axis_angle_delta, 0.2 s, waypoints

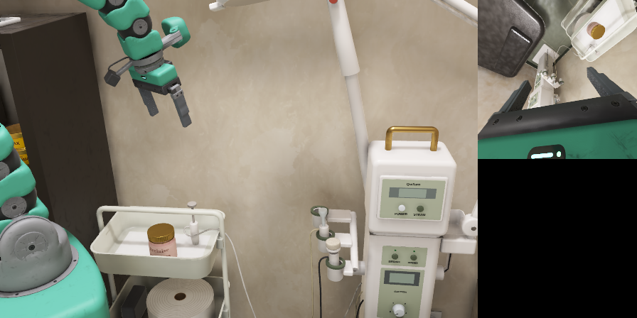R 385 35 682, 27 5 -96, -16 99 0, 110. Camera -71 -899 1014, 52 76 -40, 81 -58 -5

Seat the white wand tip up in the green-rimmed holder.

position: 0.9 3.6 -3.8; rotation: 0.23 -0.66 0.72 4.2
